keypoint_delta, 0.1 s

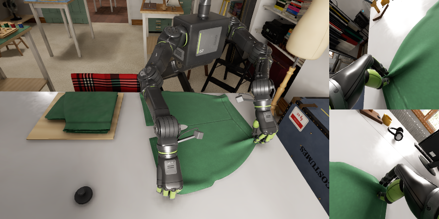R 47 603 285, 0 100 0, 14 0 -99, 19, tips 15 17 124, 21 51 126, 4 52 125, -12 47 122, -28 50 109. L 412 600 507, 1 100 0, -23 0 97, 5, tips 15 -31 126, 22 -51 126, 4 -51 126, -13 -48 122, -28 -50 109. Base. Camera 618, 2 66 75, 100 -3 0

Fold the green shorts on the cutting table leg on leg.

R500504500500500495499500506t499501500i500496498m500495500r500499500l501499500 L501503501501501495498501505t503467487i498515493m501507495r500501500l500500500 B500500500
